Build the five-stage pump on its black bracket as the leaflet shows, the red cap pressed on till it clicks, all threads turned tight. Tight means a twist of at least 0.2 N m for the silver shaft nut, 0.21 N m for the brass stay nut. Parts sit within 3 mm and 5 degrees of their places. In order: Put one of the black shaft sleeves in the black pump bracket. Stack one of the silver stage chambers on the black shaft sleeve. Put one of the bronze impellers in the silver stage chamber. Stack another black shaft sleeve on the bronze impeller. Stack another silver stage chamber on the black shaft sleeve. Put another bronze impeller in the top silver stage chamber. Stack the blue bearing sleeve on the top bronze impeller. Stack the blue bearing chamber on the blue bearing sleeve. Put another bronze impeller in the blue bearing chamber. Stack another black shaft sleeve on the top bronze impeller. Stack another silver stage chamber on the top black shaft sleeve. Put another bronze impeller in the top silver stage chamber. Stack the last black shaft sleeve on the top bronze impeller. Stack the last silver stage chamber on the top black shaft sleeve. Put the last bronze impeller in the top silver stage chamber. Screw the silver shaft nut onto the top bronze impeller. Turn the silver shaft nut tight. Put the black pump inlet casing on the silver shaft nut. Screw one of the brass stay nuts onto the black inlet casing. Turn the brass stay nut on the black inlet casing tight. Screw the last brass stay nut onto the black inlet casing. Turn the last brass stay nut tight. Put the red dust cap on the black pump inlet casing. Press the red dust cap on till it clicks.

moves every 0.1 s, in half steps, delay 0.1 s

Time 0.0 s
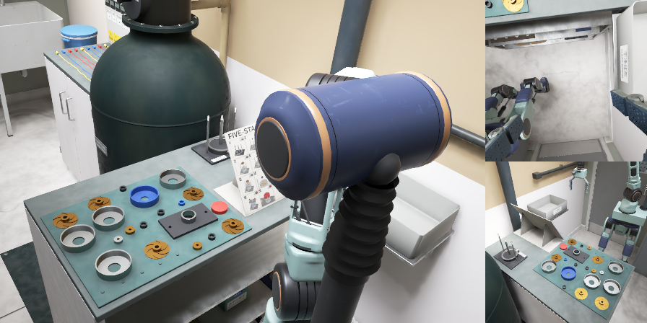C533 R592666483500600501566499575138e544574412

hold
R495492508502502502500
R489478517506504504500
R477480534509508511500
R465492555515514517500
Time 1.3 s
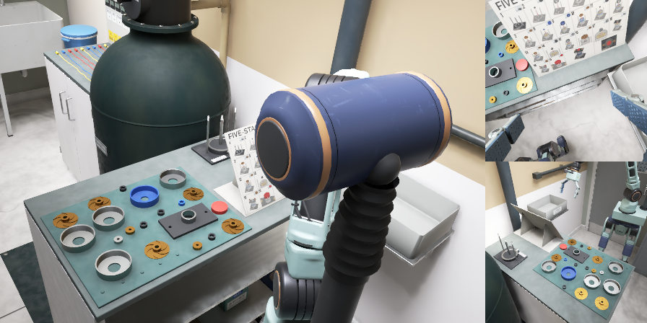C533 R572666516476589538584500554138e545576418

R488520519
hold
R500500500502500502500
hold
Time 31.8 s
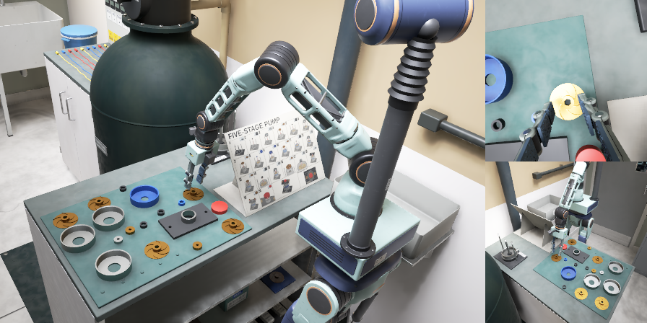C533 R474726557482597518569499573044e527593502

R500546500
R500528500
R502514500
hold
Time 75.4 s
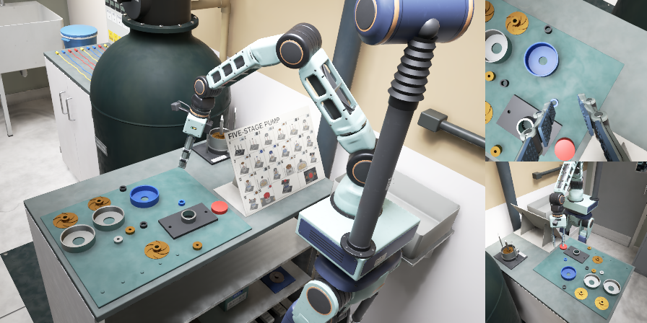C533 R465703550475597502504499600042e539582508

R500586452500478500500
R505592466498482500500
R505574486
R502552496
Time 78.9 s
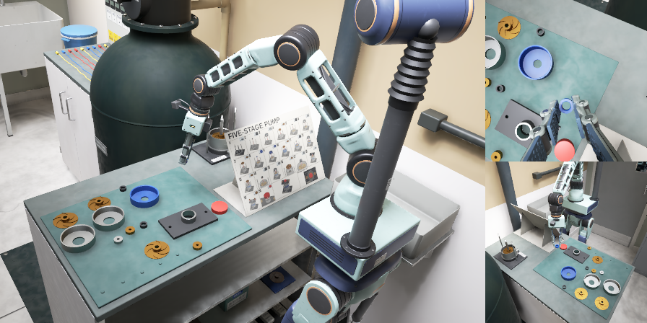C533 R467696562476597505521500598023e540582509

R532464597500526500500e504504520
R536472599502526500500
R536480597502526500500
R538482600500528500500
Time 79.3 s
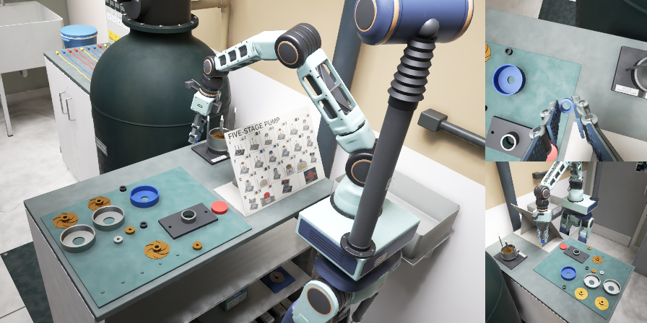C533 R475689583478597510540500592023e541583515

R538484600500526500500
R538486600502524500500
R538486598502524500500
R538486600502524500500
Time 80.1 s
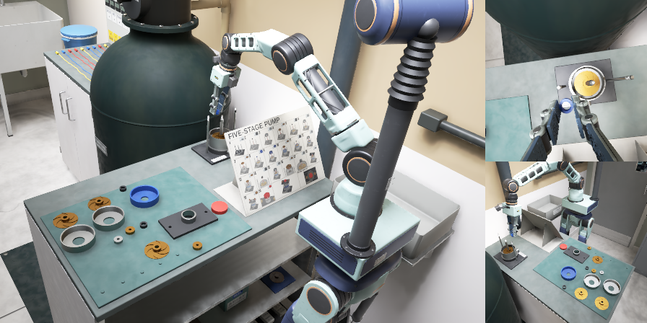C533 R492683628484597517571500571023e542598538

R524516566502514502500
R513528537
R503520512
R502506502
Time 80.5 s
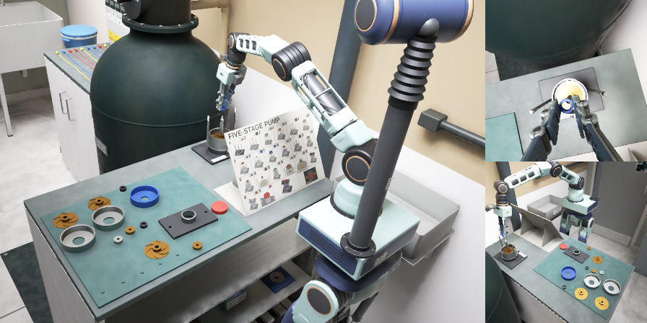C533 R495687638484597519575500566023e543605546

hold
R500500500
R500504500
R500522500e490510501
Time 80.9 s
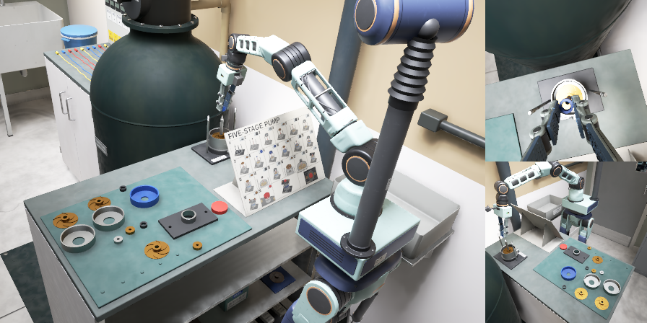C533 R495687638484597519575500566023e543605545

R500542500
R498546500
R500540500
R500530500
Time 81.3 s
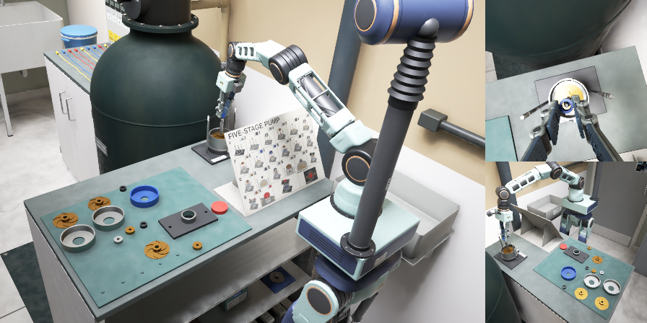C533 R495696638484597519575500566023e541608546

R500528500
R500540500
R500556500
R500564500
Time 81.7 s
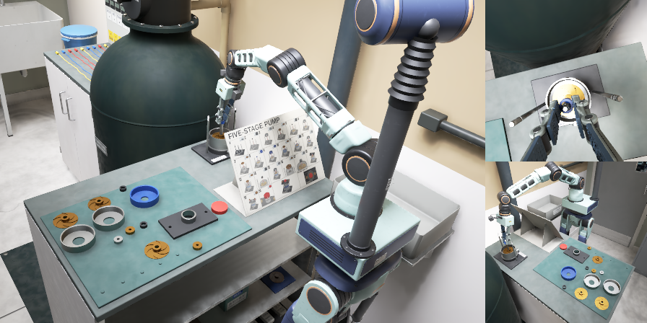C533 R495705638484597519575500566023e540612547

R500560500
R500542500
R500522500
R500508500
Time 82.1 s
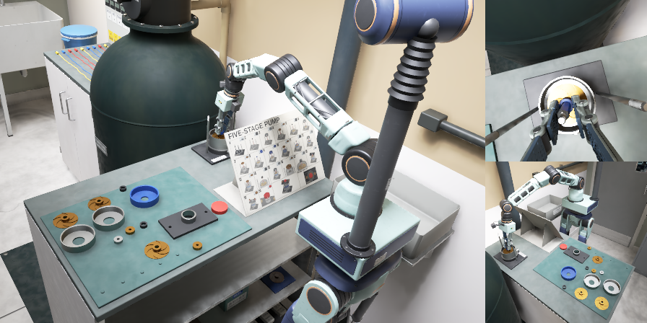C533 R495715638484597519575500566023e539616549

hold
hold
R500500500500500500513
hold
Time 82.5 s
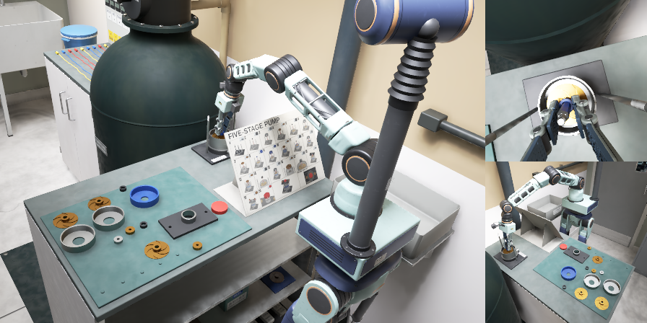C533 R495715638484597519575500566026e539616549

hold
hold
hold
hold
R500476500
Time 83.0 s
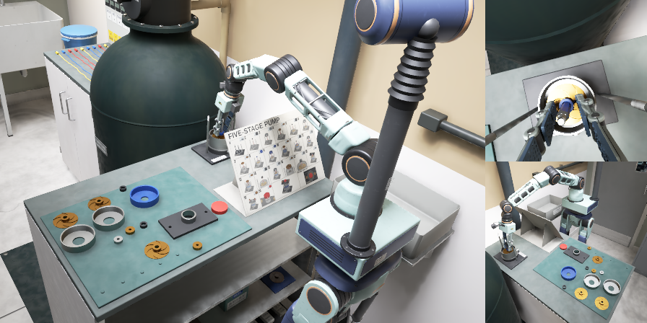C533 R495715638484597519575500566036e539616549

R500450500
R500420500
R500406498
R497400492
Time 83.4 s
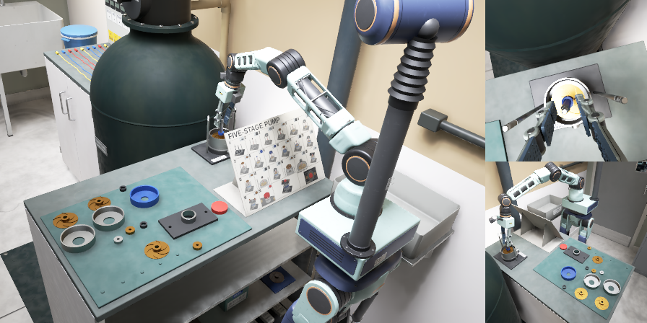C533 R495700638484597519575500566036e541609547

R489406483e500466476
R474434456498498498500
R456466426498494498500
R447494411500494500500
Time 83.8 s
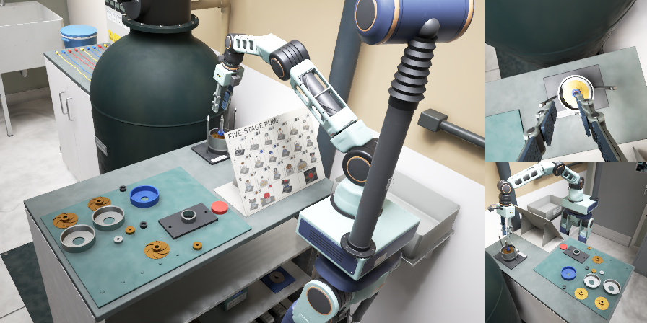C533 R490685628484597518574500568036e540600538

R445510411500494500500
R443520413500494500500
R443526415500494500540
R441530415498494500540
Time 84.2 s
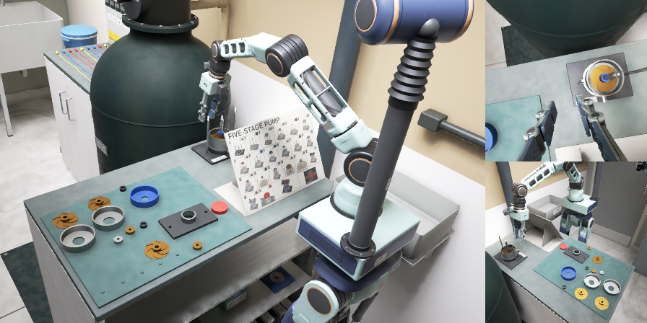C533 R477688608482597518570500571037e536594525

R442532421498496498540
R442534421500494500540e470506455
R443534417500494500540
R443532419500494500540
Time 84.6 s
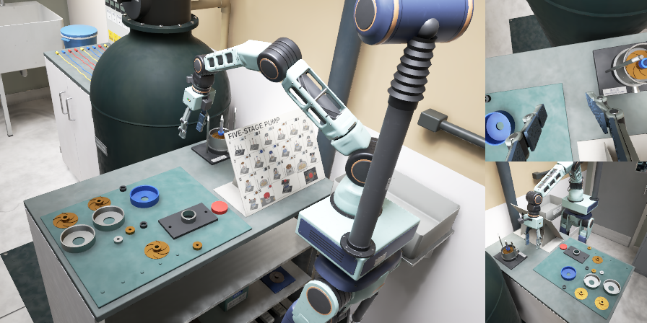C533 R465696590482597517567499574076e530595516

R442534421500494500538
R444536421500494500500
R443538419500494500500
R442536421500494500500
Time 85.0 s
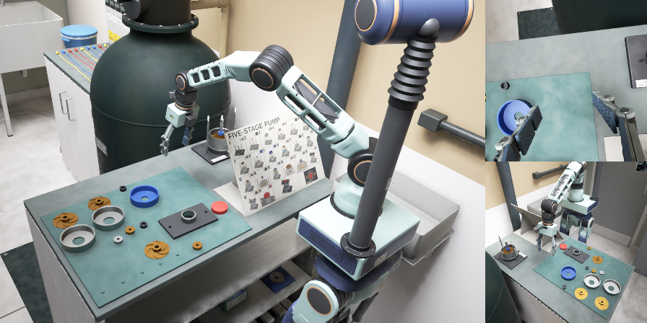C533 R452704572482597516564499577101e524599507

R442536421
R444536421498496502500
R443538419498494502500e473534462
R446542427500494500500
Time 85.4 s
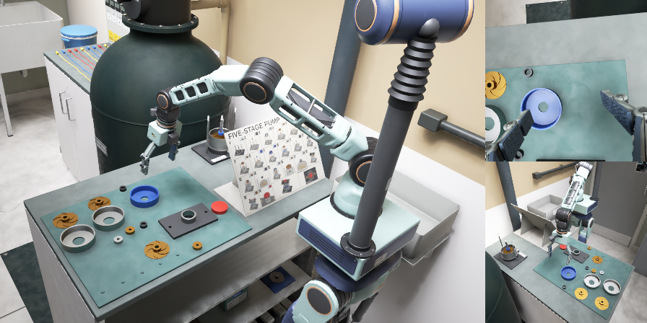C533 R439712554481597515561500579114e518605499

R453550434
R470552457
R487546483
R498528498
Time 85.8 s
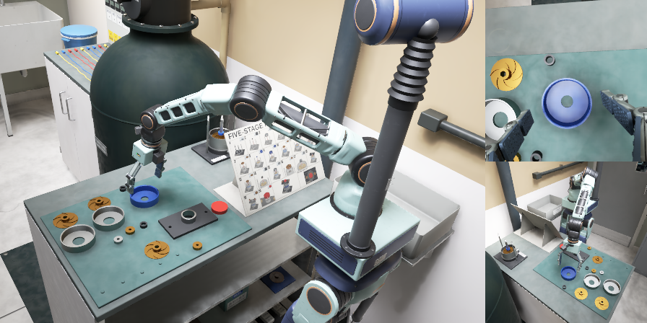C533 R432723544481597515560499580114e513614495

hold
hold
R500498500
R500504500
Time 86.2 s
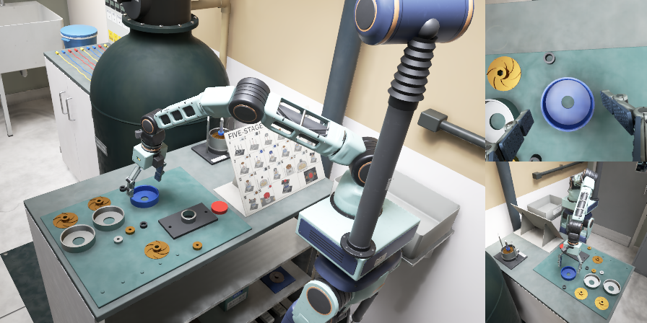C533 R432724544481597515560500580114e513615495

R500526500
R500548500
R500546502
R500534500
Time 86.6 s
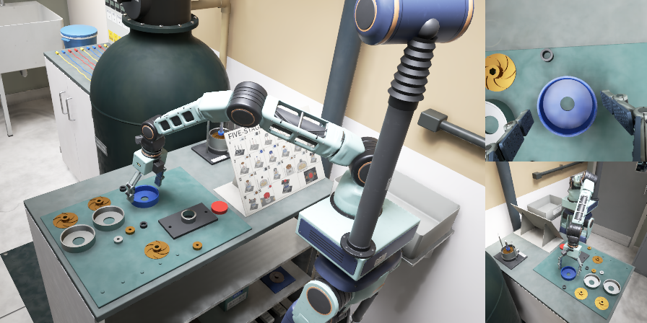C533 R432732545481597515560500580114e511619496

R500514500
hold
R500500500
R500500500500498500474
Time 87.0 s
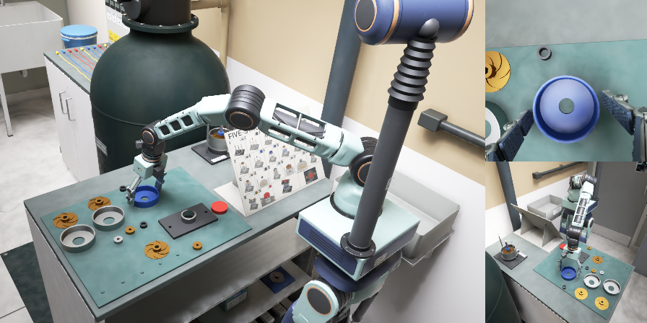C533 R432734545481597515560500580114e511620496

hold
hold
hold
hold
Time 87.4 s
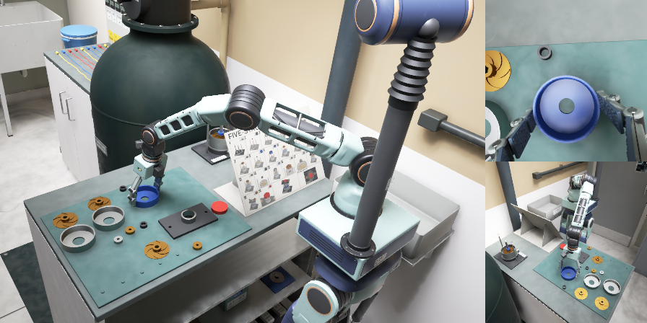C533 R432734545481597515559500581099e511620497

hold
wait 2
R500478500
R502454502500502500500
R511426517500506502500
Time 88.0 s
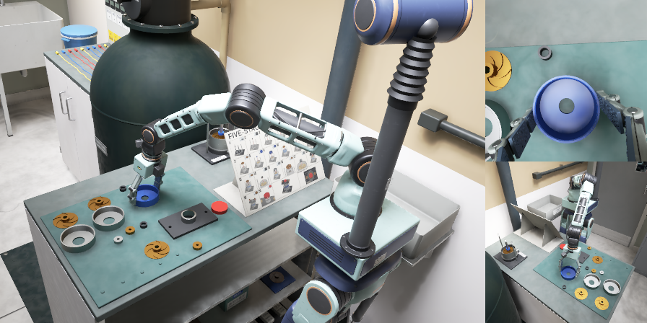C533 R432729545481597515560500580099e512617496

R525418532500510500500
R538424553500516500500
R547440566500520500500
R550448574500522500500e517472515
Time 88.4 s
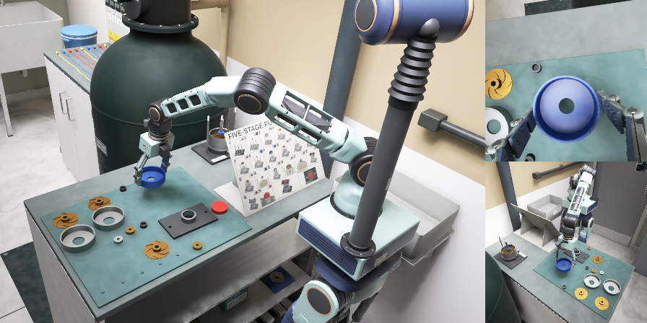C533 R440714556482597517569500573099e517607499

R552452575500524500500e515478517
R552454575500524500500
R552452575500524498500
R552452577502526498500
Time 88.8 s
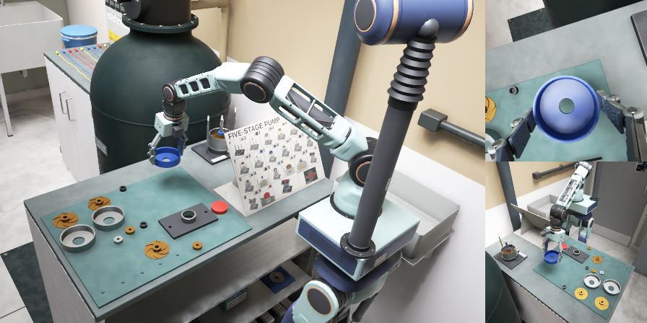C533 R451704572486597519581500559099e521602503

R552452575502526500500
R552454573500526500500
R554454577500526500500
R552458577500526500500
